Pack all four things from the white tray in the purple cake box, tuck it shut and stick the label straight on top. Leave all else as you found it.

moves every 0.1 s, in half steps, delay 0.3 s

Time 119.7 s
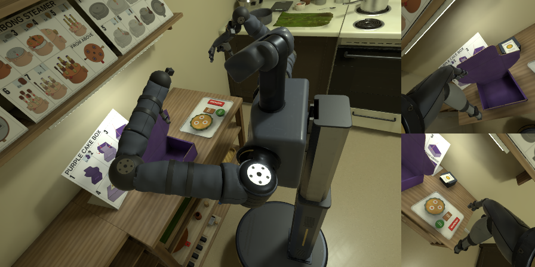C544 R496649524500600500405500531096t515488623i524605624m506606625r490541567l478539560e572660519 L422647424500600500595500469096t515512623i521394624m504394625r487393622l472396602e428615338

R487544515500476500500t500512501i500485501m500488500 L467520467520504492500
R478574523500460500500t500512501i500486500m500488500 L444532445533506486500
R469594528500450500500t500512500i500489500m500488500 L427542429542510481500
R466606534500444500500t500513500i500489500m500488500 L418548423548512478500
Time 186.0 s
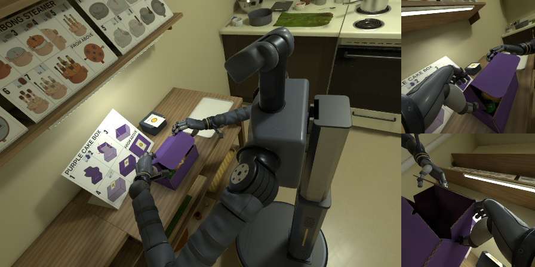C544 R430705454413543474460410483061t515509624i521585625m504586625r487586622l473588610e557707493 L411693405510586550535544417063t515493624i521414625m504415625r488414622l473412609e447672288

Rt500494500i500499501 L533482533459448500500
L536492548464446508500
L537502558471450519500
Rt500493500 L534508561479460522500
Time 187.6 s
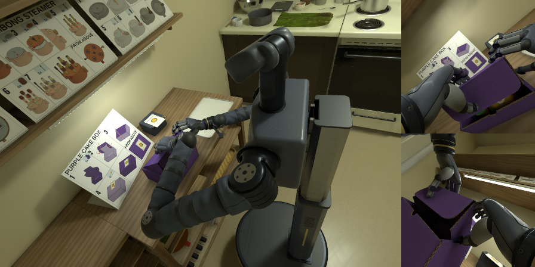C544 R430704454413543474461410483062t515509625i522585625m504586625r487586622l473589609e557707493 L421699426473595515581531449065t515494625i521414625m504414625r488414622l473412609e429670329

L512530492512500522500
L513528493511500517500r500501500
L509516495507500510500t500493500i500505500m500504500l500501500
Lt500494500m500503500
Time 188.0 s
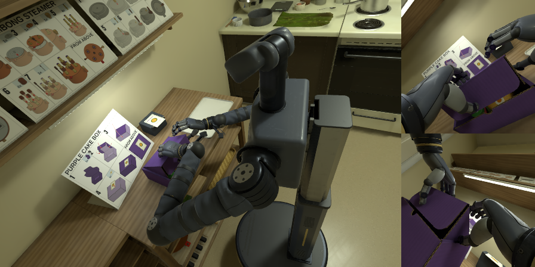C544 R430704454413543474461410483062t515509625i521586626m504586625r487586622l473589609e557707493 L423704425460589523575546453064t515493625i521414625m504414625r488418622l473418609e432676326

Rt500491499 Lt500497500i500504500
Lt499498500i500503500
R500504503t500501500i500495500m500494500r500494500l500496500 L500502500497500494500t500499500i500502500m500502500
R505494512t500509500i500489500m500488500r500488500l500490500 L504500499492498486500t500499500i500501500m500501500r500501500e491484508
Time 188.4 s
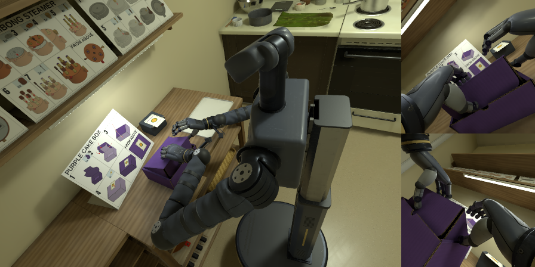C544 R430704454413543474461410483062t515508625i521586626m504586625r487586622l473589609e557707493 L424707424454585526572553455061t515491625i521415625m504415626r488417622l473419609e434680324

R506482527499504499500t500510500i500489500m500488500r500488500 L506496497487496474500t501500500i500499500m500499500r500499500l500499500
R503474551497516494500t500511500i500488500m500488500r500488500 L509496498484496468500t501500500i500499500m500499500r500498500l500498500
R491480568498530489500t500510500i500495500m500495500r500495500l499493499 L512500495483496467500r500499500
R469496572496544484500t500508500i500494500m500495500r500495500l500492500 L513504493480498467500
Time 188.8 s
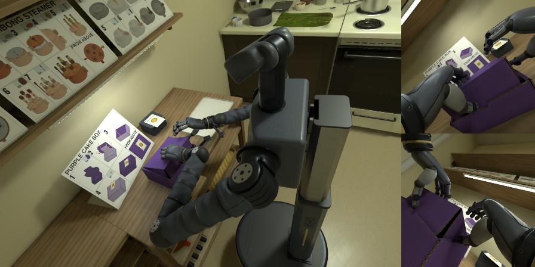C544 R431703455413543475460410483051t515513624i521579626m504578626r487578622l473581611e557706493 L425707424460589523576546454064t515493625i521414625m504414626r488417622l473419609e434679325

R447514576495554483500t500501500m500498500l500493500 L510508493480500467500t499500500
R435526574495556483500t500499500i500498500r500499500l500499500 L506514495480500467500m500504500
R429530571494556481500t500501500i500498500m500499500r500499500l500499500 L503518497482500468500m500505500e492488515
R428530569495558480500t500507499i500497499m500498499 L501518499486500472500e494490511
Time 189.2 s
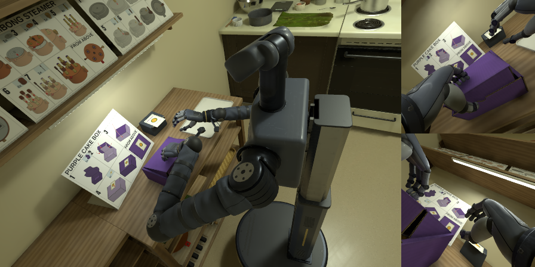C544 R427701470414550495450414496031t515524624i521570626m504569626r487569622l473572609e559711486 L428707422482598510585520451066t516493625i521412625m503410626r488416622l473417609e432676328

R429532568495556480500t500501500i500499500m500499500e364512358 L500516500490500480500m500505500
R431534564495552480500t500501500e369488395 L500514500493500487500
R434538558495546483500e387476433 L500514500
R447540540498528491500e426478478 L500514500497500497500
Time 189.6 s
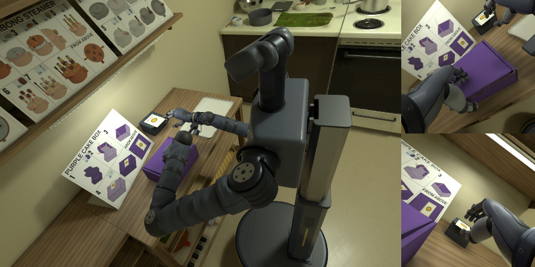C544 R412708487426562525442422522026t515526624i521567625m504567625r487568622l473571609e539724454 L429710421503600498586496450065t515493625i521413625m503413626r488416622l473417609e430673331

R465536524500512497500e467488509 L500512500497500497500
R484520512e487496512 L501510499m500499500
R493506504500500500500e494500503
Re497500500 L501510499
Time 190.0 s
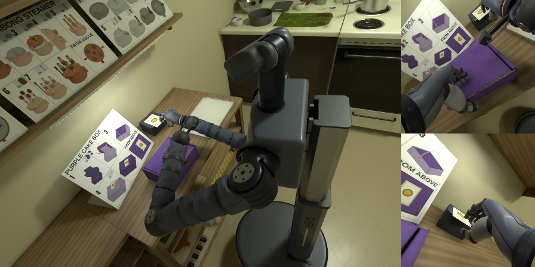C544 R401717498440569541443428540027t515526624i521568626m504567625r487568622l473571609e517720441 L429712421508600496586491450063t515493625i521414625m504416625r488416622l473417609e431674332

L501504499m501498500
L500482500
L493462498497508497500m501498501
L476454495499528499500r500497500l500495500
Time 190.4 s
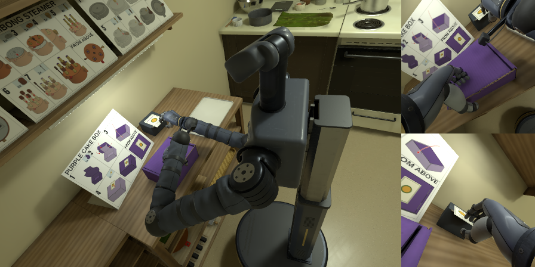C544 R400718499441569541443428540027t515526624i521568626m504567625r487568622l473571609e515720442 L429713421507600496586492450064t515493625i521413625m503415625r488416622l473417609e431674332

L461464487497548500500l500494500
L446476482496564498500t500501500m499501500
L439484480496574498500
L437488482499576499500
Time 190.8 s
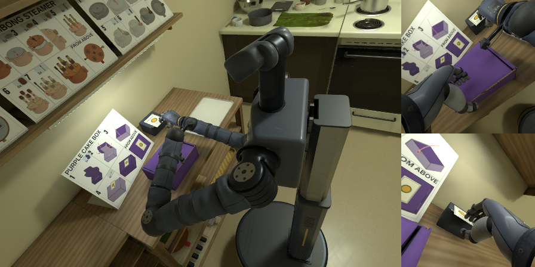C544 R400718499441569541443428540027t515526624i521568626m504567625r487568622l473571609e515720442 L426706420508599493578490439065t515493625i521413625m504412626r488415622l472414609e429670330

L437488482499576499500m500500499
L437488482497578500500
L437488482497578500500
L440488482497576500500
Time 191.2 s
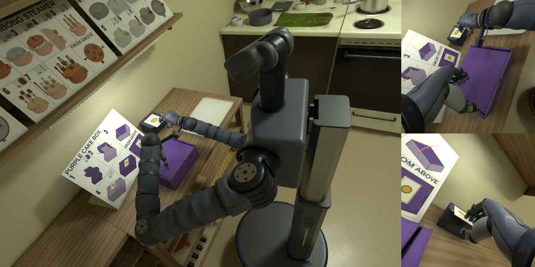C544 R399718499441569541443428540027t515526624i521568626m504567625r487568622l473571609e515720442 L414702416504599487536487408065t515493625i521413625m504413626r488413622l473411609e428664322

L446490482497570500500
L454492485497558500500
L468494489497542500500
L485496495499522501500
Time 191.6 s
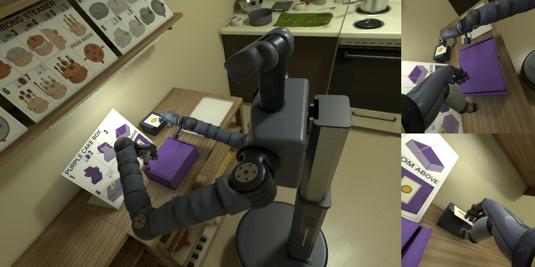C544 R399718499441569541443428540027t515526624i521568626m504567625r487568622l473571609e515720442 L400700412496599485482484403065t515493625i521413625m504413625r488413622l473411609e427661325

hold
hold
L501500499500500500500
hold
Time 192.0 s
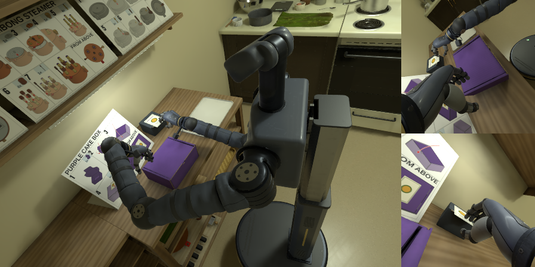C544 R399718499441569541443428540027t515526624i521568626m504567625r487568622l473571609e515720442 L394699410493599485458483411065t515493625i521413625m504413625r488413622l473411609e426658332

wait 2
R485502511e489496518
R469504520e479492536
R466502523e478492542
R474502519e484492536
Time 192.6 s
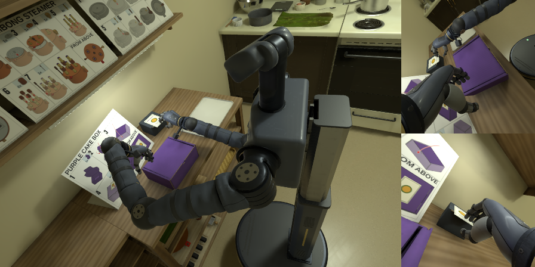C544 R399718499441569541443428540027t515526624i521568626m504567625r487568622l473571609e515720442 L394699410493599485458483411065t515493625i521413625m504413625r488413622l473411609e426658332

R488500511e491494522 L500500500
R497498503e497498508
Re500500503
hold
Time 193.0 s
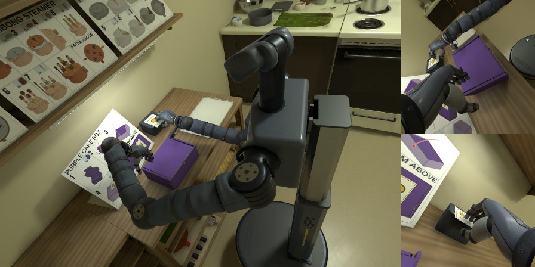C544 R393719503441569541443428540027t515526624i521568626m504567625r487568622l473571609e511718450 L394699410493599485458483411065t515493625i521413625m504413625r488413622l473411609e426659332

hold
Rt500504500i500495500m500495500r500495500l500496500
Rt500505500i500494500l500495500
Ri500494500m500494500r500494500l500495500
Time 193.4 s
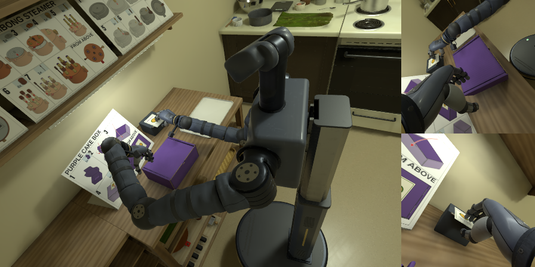C544 R393719504441569541443428540027t515526624i521568626m504567625r487568622l473571609e511718451 L394699410493599485458483411065t515493625i521413625m504413625r488413622l473411609e426659332

Rt500504500i500494500m500494500r500494500l500495500
Rt500504500i500494500m500494500r500494500l500494500
Rt500504500i500494500m500494500r500494500l500494500
Rt500504500i500493499m500499499r500494500l500494500
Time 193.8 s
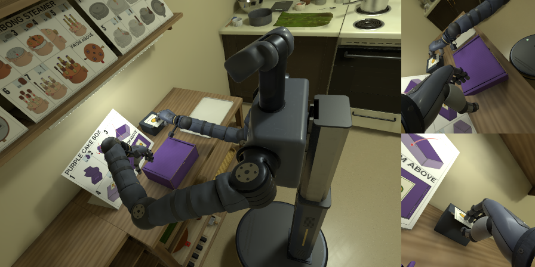C544 R393719504441569541443428540018t515530624i521562626m504563626r487563622l473566610e511718451 L394699410493599485458483411065t515493625i521413625m504413625r488413622l473411609e426659332

Rt500504500i500498499r500494500l500494500
Rt500505500r500495500l500494500
Rt500503499i500496499m500497500r500498499l500494500
Rt500507498i500494499m500496500r501497499
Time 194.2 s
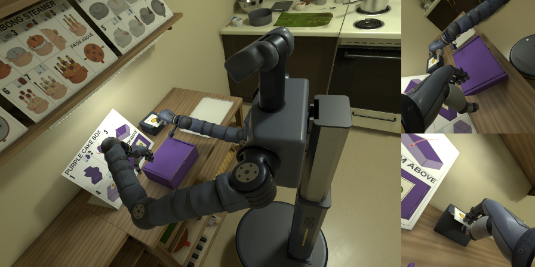C544 R393718504441569541443428540009t515534624i521556626m504558626r487556622l473559610e511718451 L394699410493599485458483411065t515493625i521413625m504413625r488413622l473411609e426659332

hold
Rr500499499
hold
Rt501506498r500499500e504500510
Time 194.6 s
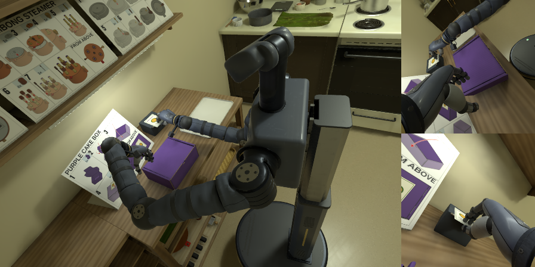C544 R393718503441569541443428539006t515535625i521555626m504557625r487553622l473552610e511718451 L394699410493599485458483411065t515493625i521413625m504413625r488413622l473411609e426659332

Rm501497499
Re505500517
hold
Re505500517
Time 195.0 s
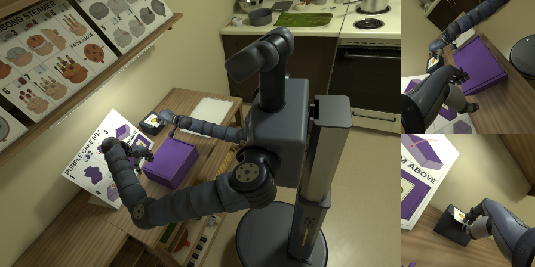C544 R393718503440569541443428539005t515535625i521554626m503557626r487552621l473552610e511718452 L394699410493599485458483411065t515493625i521413625m504413625r488413622l473411609e426659332

Rr500498499e505500520
hold
Re505500517
R500502500e506498521
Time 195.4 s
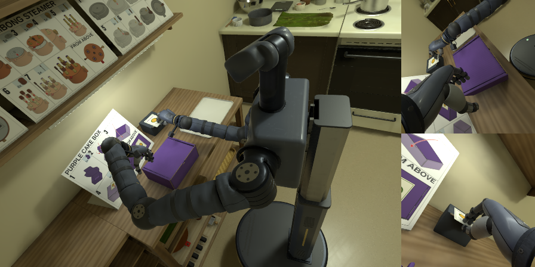C544 R393718504441569542443428539005t516535624i521554626m504557626r488552622l473552610e512718454 L394699410493599485458483411065t515493625i521413625m504413625r488413622l473411609e426659332

R504488499e509496530
R509468495e511494539
R513452491t500505499i499494498m500497499l500499500e513492553
R521442484e516490559
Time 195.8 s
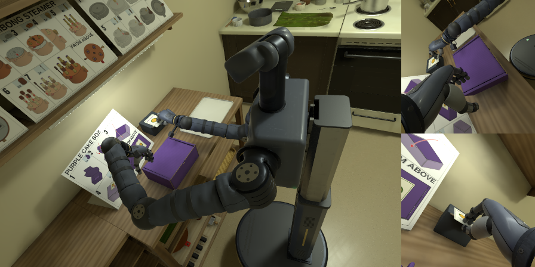C544 R393718504441569541443428539005t516535624i521554626m504556626r487552622l473552610e513718458 L394699410493599485458483411065t515493625i521413625m504413625r488413622l473411609e426659332

R526440481e515492543
R529440473l500498500e512498519
R530444450503498503500i500496499e514506495
R533448426505494506500e518510484
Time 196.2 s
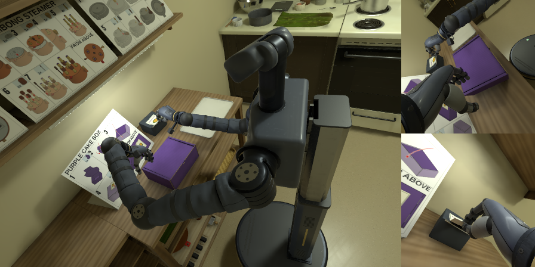C544 R395711502441569541443428540000t516539623i521551625m504554625r488550621l473551610e516716468 L394699410493599485458483411065t515493625i521413625m504413625r488413622l473411609e426659332

R532460402505492509500e522510488
R530474388505490512500t500504499m500498500e521512484
R528480382505490512500e518510487
R525482379507490510500e510504493
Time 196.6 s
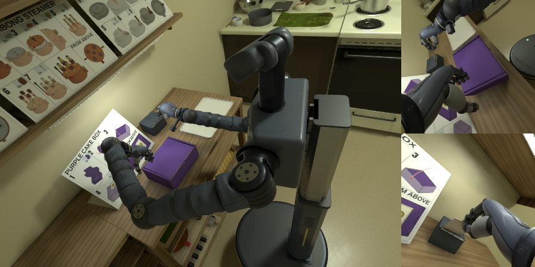C544 R402697492438567541444426537000t516539624i521551625m504553625r488550621l473549610e519717469 L394699410493599485458483411065t515493625i521413625m504413625r488413622l473411609e426659332

R525480379508488512500i500496499e503502492
R528482379507488513500e495500494
R531486380505492509500e483496499
R532492387504494507500e481500482
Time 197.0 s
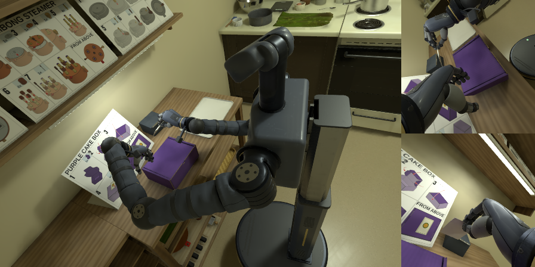C544 R408692467430560539448420530000t516539624i521551625m504553625r488550621l473549610e523719466 L394699410493599485458483411065t515493625i521413625m504413625r488413622l473411609e426659332

R528500404e492508461
R523506425e499510455
R513504458
R505502485t500506499m500498499
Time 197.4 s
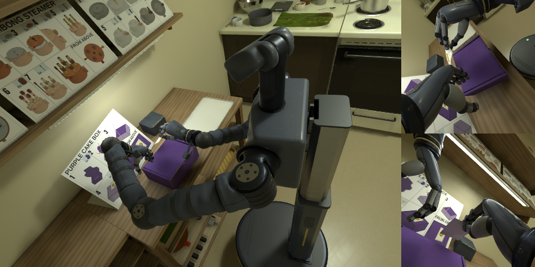C544 R414689441424553537452415523000t516539624i521550625m504552625r488550621l473549610e520719464 L394699410493599485458483411065t515493625i521413625m504413625r488413622l473411609e426659332

R500500500
hold
hold
Ri499495498m500497499
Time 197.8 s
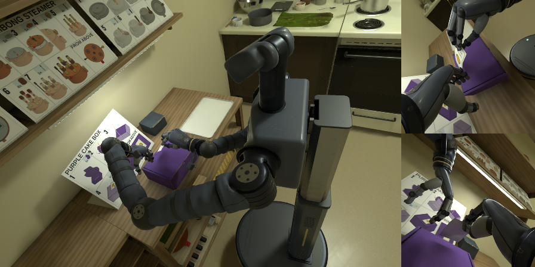C544 R418689431423553537453415523000t516539624i521550625m504552625r488550621l473549610e520720457 L394699410493599485458483411065t515493625i521413625m504413625r488413622l473411609e426659332

hold
hold
R503520497499500496500 L494502503
R507540493497500494500 L487506504
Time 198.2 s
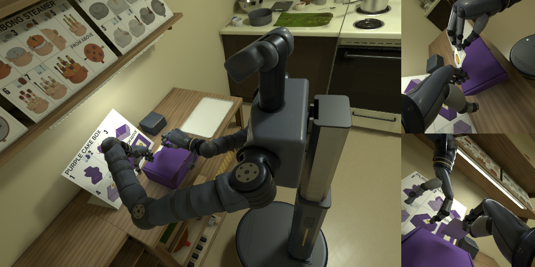C544 R418689431423553537453415523000t516539625i521551626m504552625r488550621l473549610e520720458 L394699410493599485458483411065t515493625i521413625m504413625r488413622l473411609e426659332

R513550491496502493500 L483508508
R514548492496502490500 L481510509
R514542492496500490500 L481510509
R513536491495500491500e516504499 L481508506
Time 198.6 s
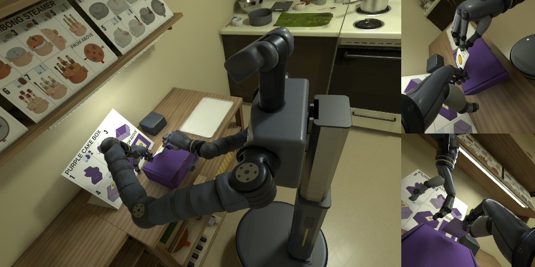C544 R418693430425555536451416524000t515539625i520551625m504552625r488550621l473549610e522721457 L393699411493599485458483411065t515493625i521413625m504413625r488413622l473411609e426659333

R513532491495500491500 L486506505
R513526493496500493500 L488506505
R507514496497500494500
L499500501
